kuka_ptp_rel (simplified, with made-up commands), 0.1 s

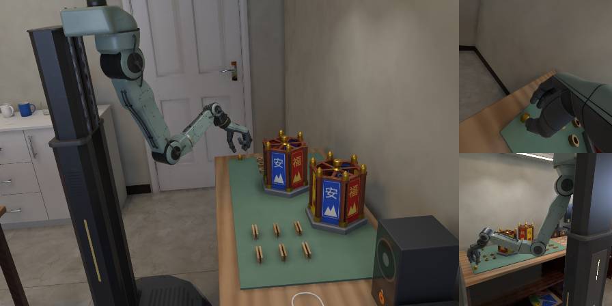R joints -54 16 94 -21 -75 32, 478 458 71, 5 2 -100, 93 36 5, 35, tips 20 29 148, 31 83 150, 8 83 150, -13 49 79. Torso joints 643. Base. Camera 394 -1309 774, 2 93 -38, 100 -5 -7

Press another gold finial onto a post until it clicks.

PTP_REL {A1 0.03, A2 -0.34, A3 -1.28, A4 -0.17, A5 1.53, A6 0.59}
GRIP(33.9)
SET_index({index_x 0.0, index_y -1.0, index_z 0.0})
SET_middle({middle_x 1.1, middle_y -1.3, middle_z 0.0})
